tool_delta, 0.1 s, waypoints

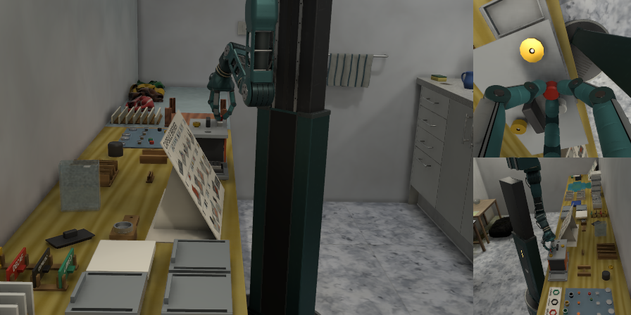R -46 429 2071, 0 100 0, 68 0 -73, 17, tips 0 -17 152, 14 8 153, -14 8 152. Base. Camera 620, 1 27 96, 100 -3 0

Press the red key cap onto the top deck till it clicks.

R500501500500500498485t500510496i488492493m512492493 B501500500
